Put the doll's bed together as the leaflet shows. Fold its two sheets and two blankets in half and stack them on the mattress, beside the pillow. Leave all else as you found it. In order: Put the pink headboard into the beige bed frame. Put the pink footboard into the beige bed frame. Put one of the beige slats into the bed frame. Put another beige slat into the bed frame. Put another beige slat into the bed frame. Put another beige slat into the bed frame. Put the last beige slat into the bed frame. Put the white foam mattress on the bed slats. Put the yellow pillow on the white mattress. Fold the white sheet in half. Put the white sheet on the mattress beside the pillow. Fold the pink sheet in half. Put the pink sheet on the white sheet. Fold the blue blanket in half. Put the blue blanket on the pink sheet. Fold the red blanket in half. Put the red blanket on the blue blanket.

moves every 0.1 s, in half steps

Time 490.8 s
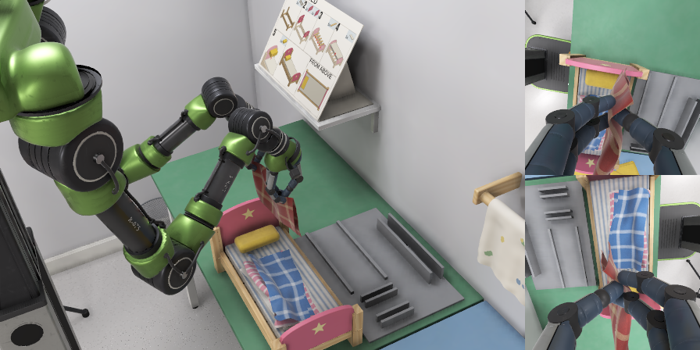C538 R491735529501600501410501457000t500503642i512514644m488501646e427720465 L470738567499600500587500550000t500507646i512495647m488496648e380723546

B494450500
B495455500
L496500501 B495461501
B496466501
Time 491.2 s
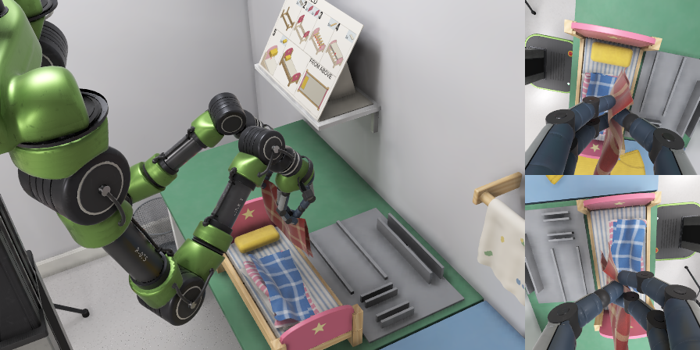C538 R497735511501600501410501457000t500503642i512514644m488501646e433720445 L476738549500600500587500550000t500507646i512495647m488496648e385723527

B497472500
B498478500
B498485500
B499491500
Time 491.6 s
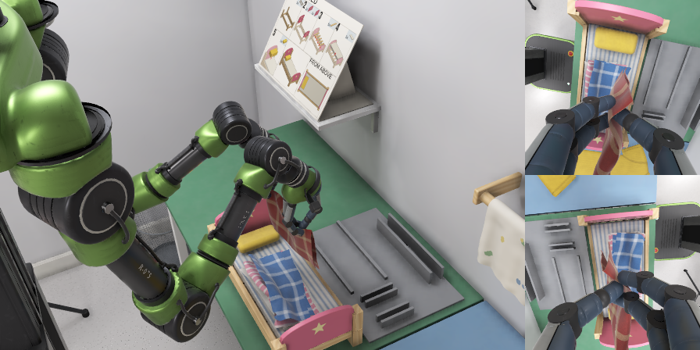C538 R500735503501600501410501457000t500503642i512514644m488501646e436720436 L479738540500600500587500550000t500507646i512495647m488496648e388723517

hold
hold
hold
hold
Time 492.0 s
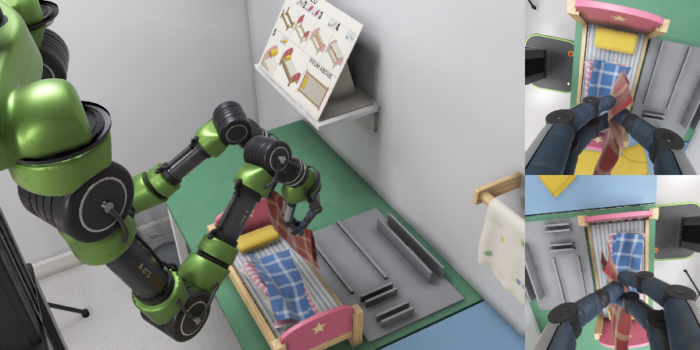C538 R500735504501600500410501457000t500503642i512514644m488501646e437720435 L479738541500600500587500550000t500507646i512495647m488496648e389723516

hold
hold
hold
hold
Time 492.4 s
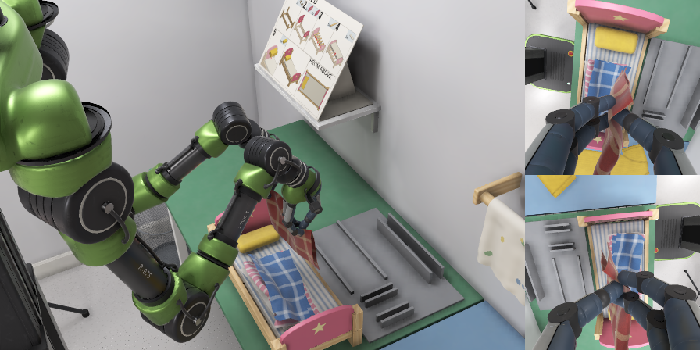C538 R500735503501600500410501457000t500503642i512514644m488501646e436720435 L479738540500600500587500550000t500507646i512495647m488496648e389723516

hold
R498504501 L498504501
R497518499e501518502 L497518499e502518499
R497536499e500536500 L497536499e500536500
